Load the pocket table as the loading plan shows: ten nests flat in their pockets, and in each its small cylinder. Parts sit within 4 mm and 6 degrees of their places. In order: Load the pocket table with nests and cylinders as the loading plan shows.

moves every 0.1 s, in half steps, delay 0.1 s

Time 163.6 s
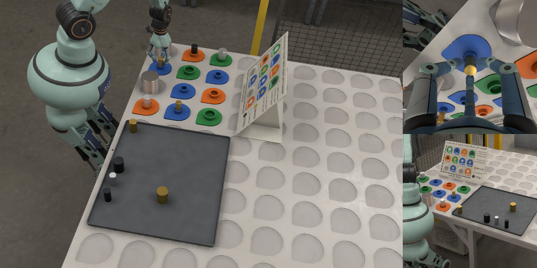C547 R475804649500600500597500522036t500474646i522513646m478513646e457659629

R509450436
R511458410
R510472394
R507480382
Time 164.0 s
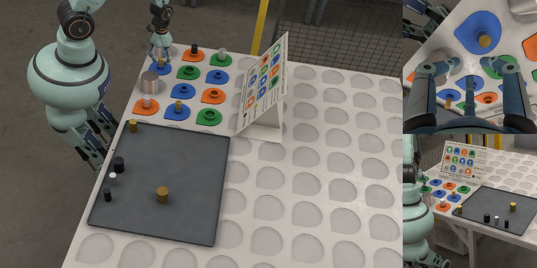C547 R478795631500600501597500523044t500470646i526515646m474515646e452651615

R499488379
R493496381
R489500380
R483502379
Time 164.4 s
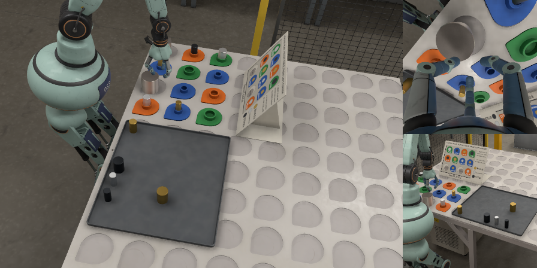C547 R477794605500600501597500522044t500470646i526515646m474515646e451648601

R477502380
R470502382
R462504382
R457506383
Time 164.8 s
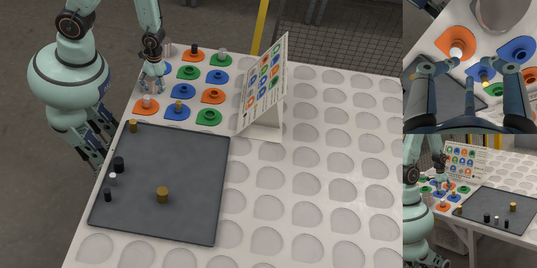C547 R471794580500600501597500522044t500470646i526515646m474515646e448648588

R452506388
R448508396
R450510408
R454512424
